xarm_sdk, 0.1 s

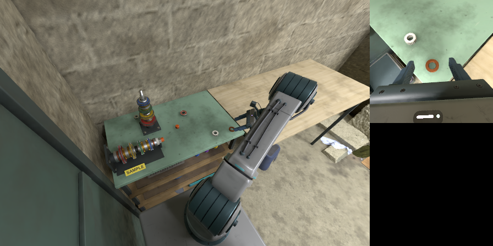R 404 -407 56, 46 54 -70, 76 -65 0, 75. Camera -6 117 747, 60 -28 -75, -42 -91 0
arm.set_servo_cartesian([403.9, -407.2, 56.1, -179.7, -45.3, 49.0])
arm.set_gripper_position(579)

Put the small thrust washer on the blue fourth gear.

arm.set_servo_cartesian([409.1, -400.8, 39.1, -179.9, -44.9, 48.7])
arm.set_gripper_position(386)
